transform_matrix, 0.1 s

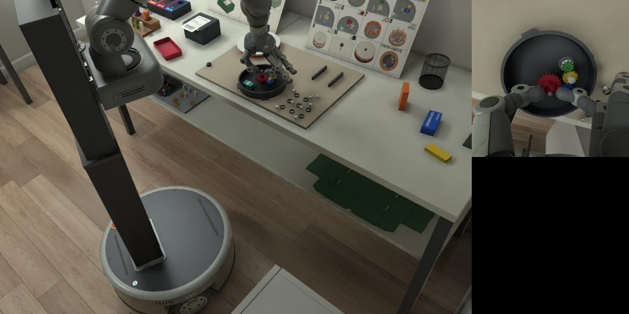R 554 48 904, 2 -3 -100, 66 -75 3, 18, tips 0 -22 158, 30 114 166, 0 20 161, -30 119 162. Base. Camera -29 -1152 1847, 24 65 -72, 90 -43 -9
matrix: 0.748 0.663 0.020 0.554 0.664 -0.748 -0.025 0.048 -0.002 0.032 -0.999 0.904; gripper: 0.018; thumb: 0.000 -0.022 0.158; index: 0.030 0.114 0.166; middle: 0.000 0.020 0.161; ring: -0.030 0.119 0.162
base: 0.000 0.000 0.000

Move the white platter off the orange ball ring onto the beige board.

matrix: 0.748 0.663 0.020 0.557 0.663 -0.748 -0.025 0.055 -0.002 0.032 -0.999 0.915; index: 0.030 0.120 0.161; middle: 0.000 0.019 0.161; ring: -0.030 0.124 0.158
